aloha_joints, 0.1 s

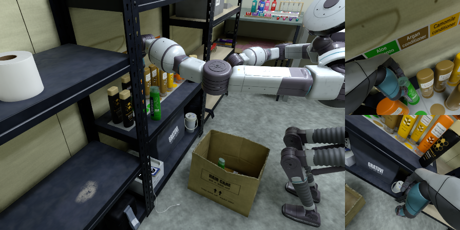R joints 98 58 -69 119 46 -76 61, 716 -224 578, -15 0 -99, 99 -1 -15, 51, tips 21 22 153, 30 93 155, 6 94 155. L joints 130 24 -76 46 76 -60 25, 1118 183 803, 0 -21 -98, -100 1 0, 24, tips 22 -35 153, 30 -80 154, 5 -79 154. Torso joints 166. Base. Camera 350 1212 1339, 38 -74 -55, -89 -46 0
[2.272, 0.421, -1.325, 0.804, 1.322, -1.042, 0.444, 0.20, 0.022, -0.035, 0.153, 0.030, -0.080, 0.154, 0.005, -0.079, 0.154, 1.711, 1.015, -1.202, 2.082, 0.806, -1.333, 1.066, 0.43, 0.021, 0.022, 0.153, 0.030, 0.093, 0.155, 0.006, 0.094, 0.155, 0.166, 0.000, 0.000, 0.000]

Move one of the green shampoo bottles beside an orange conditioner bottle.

[2.273, 0.422, -1.324, 0.806, 1.323, -1.043, 0.444, 0.08, 0.026, -0.065, 0.143, 0.029, -0.059, 0.147, 0.006, -0.071, 0.151, 1.711, 1.015, -1.202, 2.083, 0.805, -1.333, 1.067, 0.43, 0.021, 0.022, 0.153, 0.030, 0.093, 0.155, 0.006, 0.094, 0.155, 0.166, 0.000, 0.000, 0.000]
